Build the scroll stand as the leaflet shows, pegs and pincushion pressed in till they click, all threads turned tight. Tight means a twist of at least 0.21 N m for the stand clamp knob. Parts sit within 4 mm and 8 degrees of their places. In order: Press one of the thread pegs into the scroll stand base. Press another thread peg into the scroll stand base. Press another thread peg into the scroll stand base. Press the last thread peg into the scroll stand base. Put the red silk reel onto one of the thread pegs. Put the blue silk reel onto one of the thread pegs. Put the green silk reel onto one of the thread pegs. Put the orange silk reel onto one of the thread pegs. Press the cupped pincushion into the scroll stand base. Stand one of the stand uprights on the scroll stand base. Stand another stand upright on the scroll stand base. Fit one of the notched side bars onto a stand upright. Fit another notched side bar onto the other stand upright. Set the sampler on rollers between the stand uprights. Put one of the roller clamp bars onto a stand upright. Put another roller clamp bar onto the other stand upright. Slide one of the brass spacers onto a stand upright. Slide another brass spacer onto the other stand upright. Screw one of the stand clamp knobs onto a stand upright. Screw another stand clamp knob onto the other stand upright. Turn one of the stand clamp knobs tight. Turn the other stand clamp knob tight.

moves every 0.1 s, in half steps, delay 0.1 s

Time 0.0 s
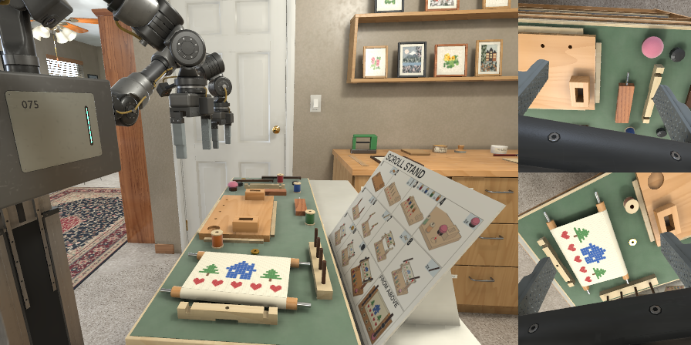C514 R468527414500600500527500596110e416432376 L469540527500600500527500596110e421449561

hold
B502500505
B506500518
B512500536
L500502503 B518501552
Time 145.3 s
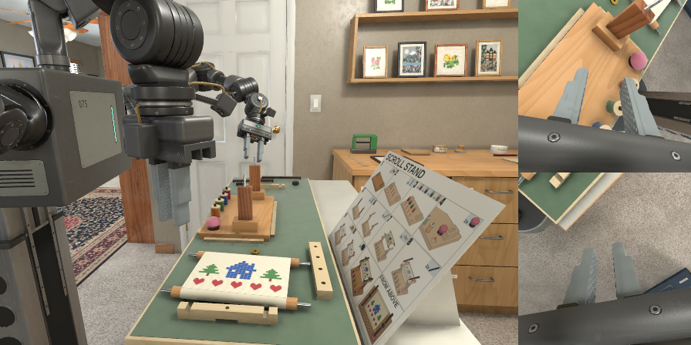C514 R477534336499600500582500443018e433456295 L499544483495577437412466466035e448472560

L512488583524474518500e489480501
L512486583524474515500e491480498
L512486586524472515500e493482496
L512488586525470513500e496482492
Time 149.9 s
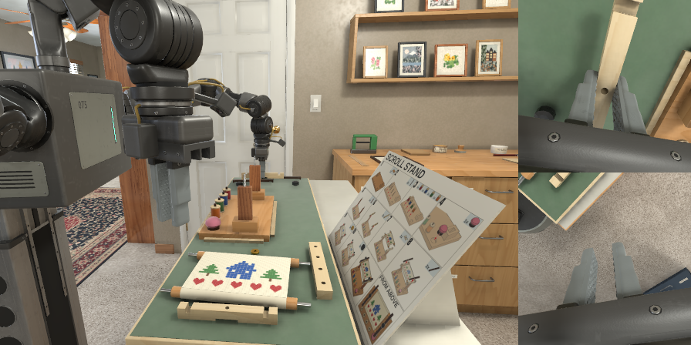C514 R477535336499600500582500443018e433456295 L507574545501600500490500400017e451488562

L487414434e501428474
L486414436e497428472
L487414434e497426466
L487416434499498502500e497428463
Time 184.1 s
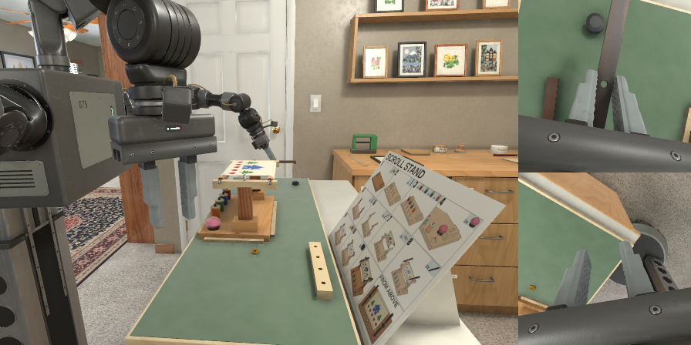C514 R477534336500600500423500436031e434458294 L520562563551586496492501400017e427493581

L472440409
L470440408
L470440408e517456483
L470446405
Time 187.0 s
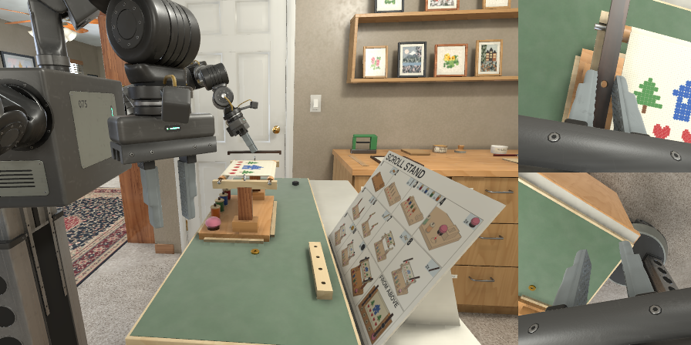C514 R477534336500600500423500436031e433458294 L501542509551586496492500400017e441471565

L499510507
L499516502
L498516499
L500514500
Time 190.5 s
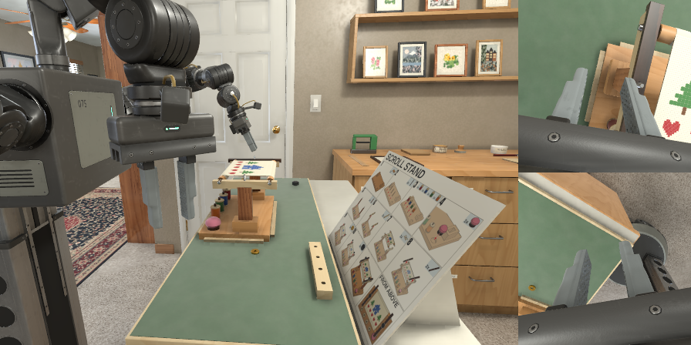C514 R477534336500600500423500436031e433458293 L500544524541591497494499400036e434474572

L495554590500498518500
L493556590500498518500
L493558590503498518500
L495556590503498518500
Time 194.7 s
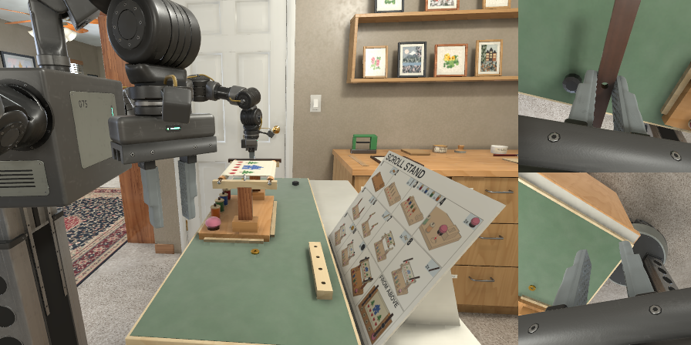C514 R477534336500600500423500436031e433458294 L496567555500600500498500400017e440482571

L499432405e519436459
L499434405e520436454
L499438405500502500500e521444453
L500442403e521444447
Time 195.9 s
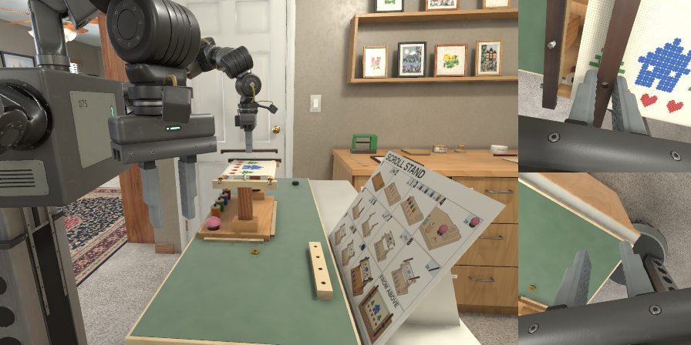C514 R477534336500600500423500436031e434458294 L496540492500600501495501400017e456455536

L500500388498502499500
L499500392500502500500
L498500402500502500500
L500502416
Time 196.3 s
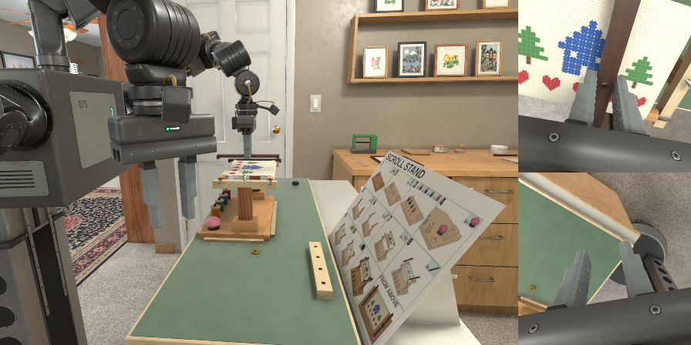C514 R477534336500600500423500436031e433458294 L495540468500600501493501400017e463454518

L501500433
L500500448
L498500465
L499500479
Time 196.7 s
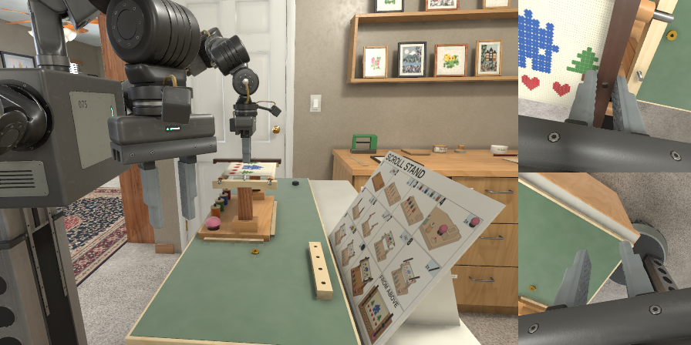C514 R477534336500600500423500436031e433458294 L495540453500600501493501400017e466455506

hold
L500500497
L500500500500502500500
hold
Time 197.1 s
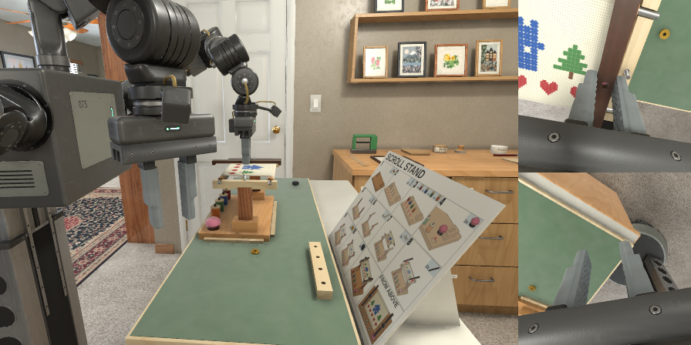C514 R477534336500600500423500436031e433458294 L495540450500600501493501400017e466455503

hold
hold
hold
L498504496
L496508492
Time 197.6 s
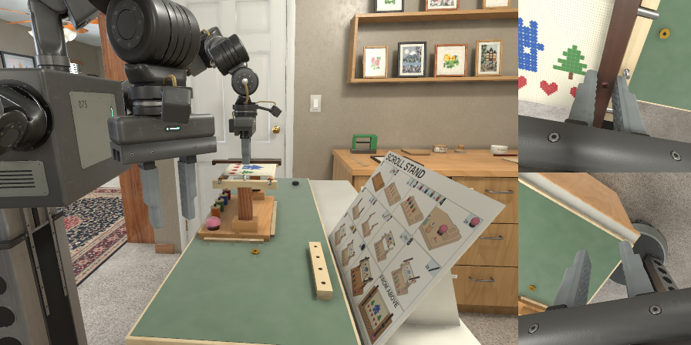C514 R477534336500600500423500436031e433458294 L495541450500600501492501400017e467455503

L497510485498500499500
L497508479
L495508478
L495510478
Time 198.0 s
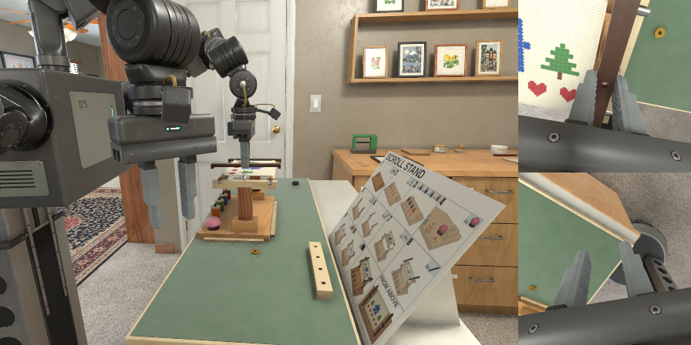C514 R477534336500600500423500436031e433458294 L494542447500600500492500400017e467456501

L497510482
L497510487
L499512494498500499500
L498516499
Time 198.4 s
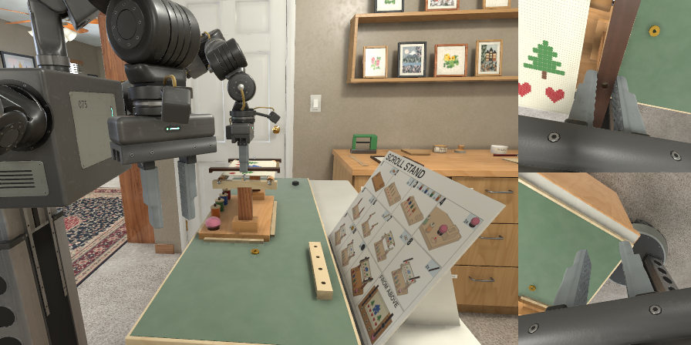C514 R477534336500600500423500436031e433458294 L494545443500600500492500400017e468458498

L500516500
L500514500
L500510500
hold
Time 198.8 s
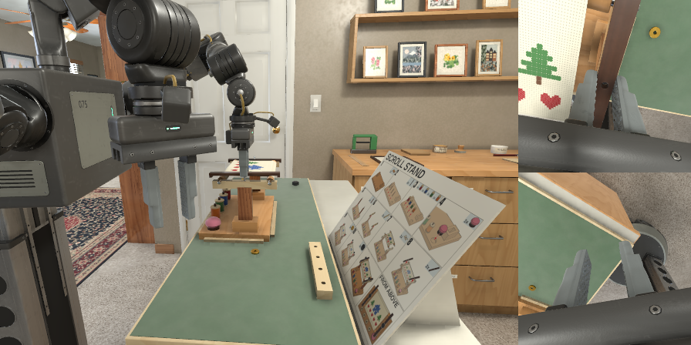C514 R477534336500600500423500436031e433458294 L494548443501600500492500400017e469460498

hold
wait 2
L497504500500500497500e497494500
L497508500499500492500
L496512502
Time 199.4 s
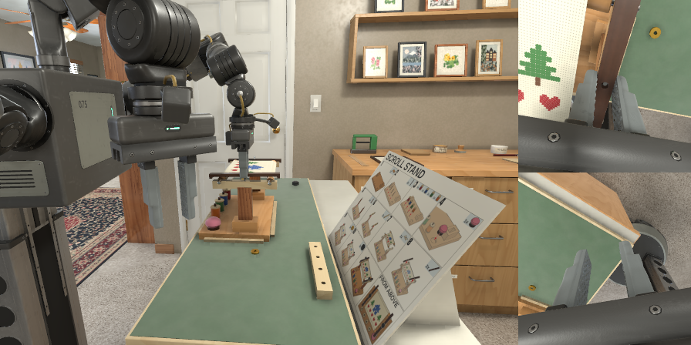C514 R477534336500600500423500436031e433458294 L494548443501600500492500400017e469460498

L499512502
L504508501
L508504499500500503500
L507504498502500504500
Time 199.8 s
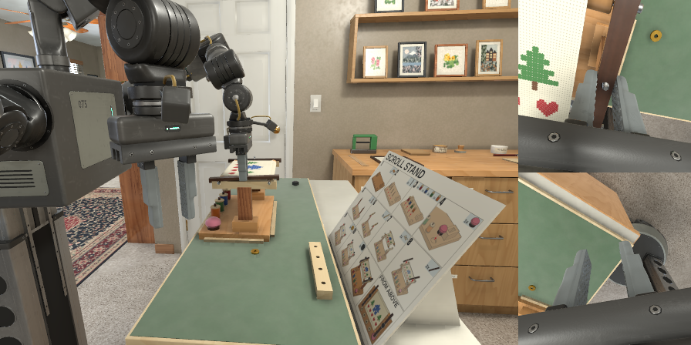C514 R477534336500600500423500436031e433458294 L494551444504600499492500400017e470460499

L501504498501500506500
L500504500
L496502502
L496502502500500500500
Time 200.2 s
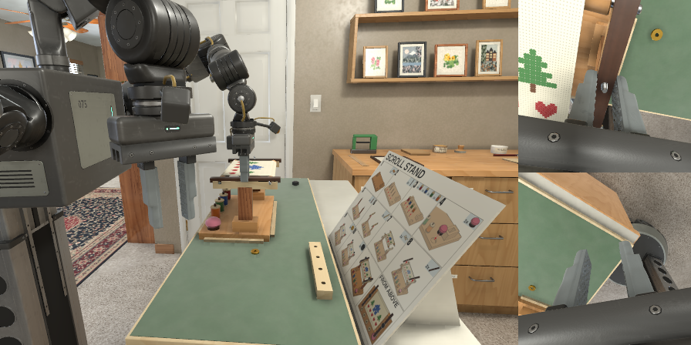C514 R477534336500600500423500436031e433458294 L494551443500600500492500400017e470461498

hold
L500502500
hold
hold
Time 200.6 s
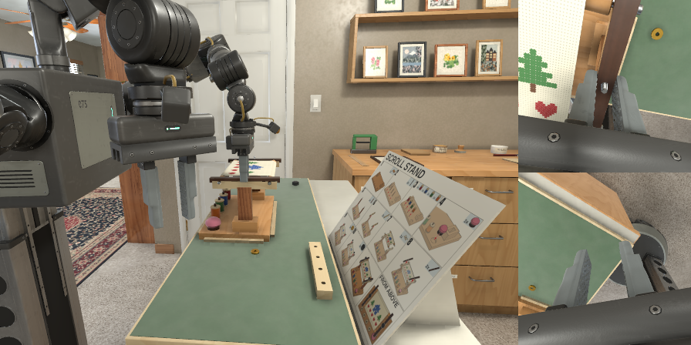C514 R477534336500600500423500436031e433458294 L494551443500600500492500400017e470461498

hold
L499502502500500500511
hold
hold
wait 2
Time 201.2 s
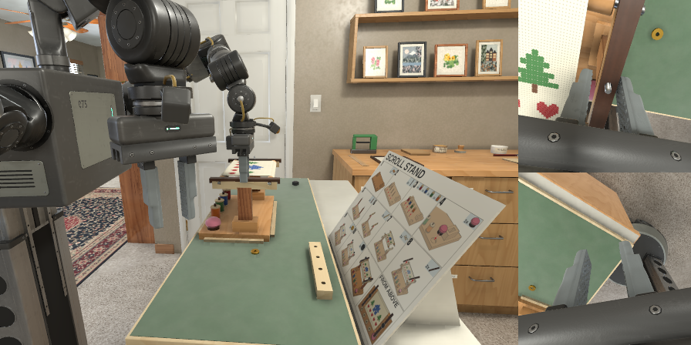C514 R477534336500600500423500436031e433458294 L494551444500600500492500400028e470461498

hold
hold
hold
L500470503
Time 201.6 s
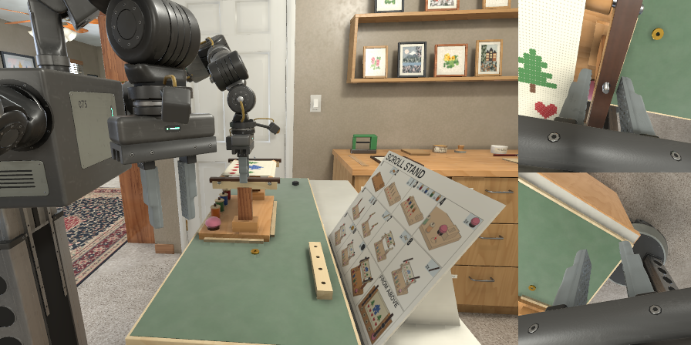C514 R477534336500600500423500436031e433458294 L494552444500600500492500400028e470461498

L499444510500498500500
L496442536500492500500
L493460567500488500506
L494480594500482500500
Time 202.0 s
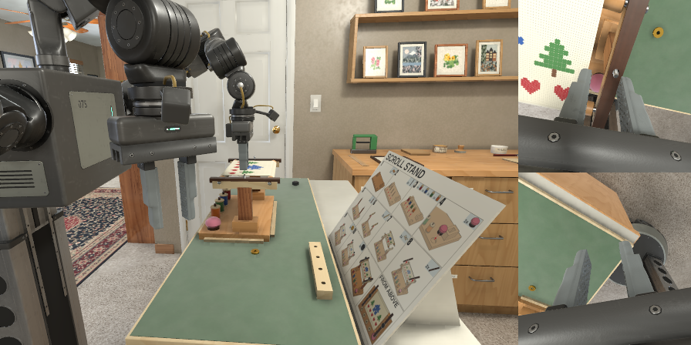C514 R477534336500600500423500436031e433458294 L493542448501600500495500400028e468456501

L494492610500478500500
L492500616502478501500e473496598
L491500617502478501500e465494595
L490500614502478501500e455486588
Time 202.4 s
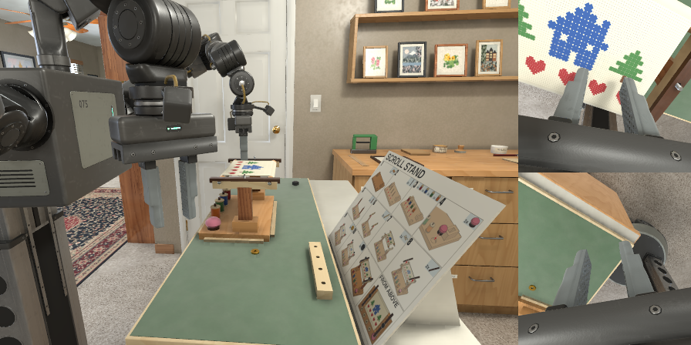C514 R477534336500600500423500436031e433458293 L492541471501600500510500401034e463455521

L492498613500478500500e452488582
L492498613500478500500e452498582
L492500616500478500500e454508584
L492504616502478501500e453514578
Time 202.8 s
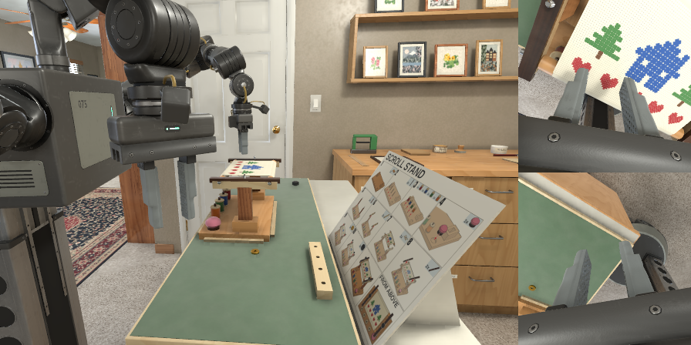C514 R477534336500600500423500436031e433458293 L490540498501600500528499404034e451454543

L492508613502478501500e454516571
L490514612502478501500e455522567
L491520607500478500500e459526562
L493532606500478500500e463532557
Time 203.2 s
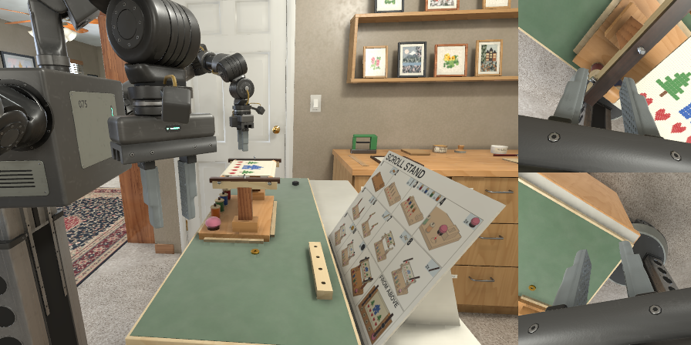C514 R477534336500600500423500436031e433458293 L489543518500600500541500409034e444457555

L494540604500480500500
L492548603502480501500
L494550601503480500500
L492552600503480500500
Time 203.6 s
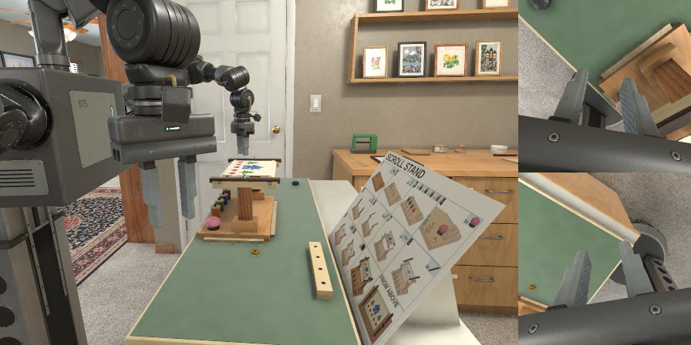C514 R477534336500600500423500436031e434458293 L488551540499600499554500416034e436465567

L492554600500480500500
L494556601500480500500
L494556601501482498500
L494556601501482498500
